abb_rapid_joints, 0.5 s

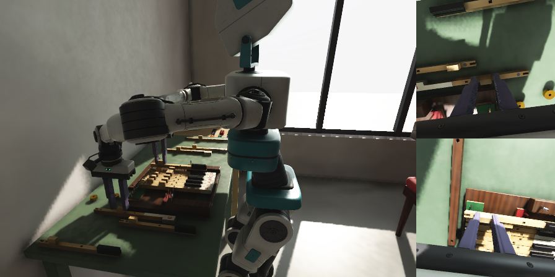R joints 83 11 -88 88 -97 90 -15, 443 7 84, 0 0 -100, -100 -3 0, 25. L joints 99 51 -117 96 -86 70 -46, 479 294 47, 0 0 -100, 100 2 0, 36. Torso joints 357. Base. Camera 47 871 525, 19 -92 -34, -98 -20 -1
T_ROB_R: MoveAbsJ [83.1,11.1,-88.3,88.1,-96.8,90.1,-14.7], vmax, fine, tool0;
T_ROB_R: g_MoveTo 24.9;
T_ROB_L: MoveAbsJ [99.2,51.3,-116.6,96.0,-86.1,70.0,-45.9], vmax, fine, tool0;
T_ROB_L: g_MoveTo 35.9;
Set_torso [357.1];
Set_base [0.0,0.0,0.0];

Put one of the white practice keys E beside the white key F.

T_ROB_R: MoveAbsJ [80.9,10.9,-90.0,87.4,-98.9,87.8,-15.0], vmax, fine, tool0;
T_ROB_R: g_MoveTo 35.9;
T_ROB_L: MoveAbsJ [97.6,50.7,-116.9,95.2,-86.8,68.5,-45.9], vmax, fine, tool0;
T_ROB_L: g_MoveTo 14.9;
Set_base [-0.1,0.0,0.0];
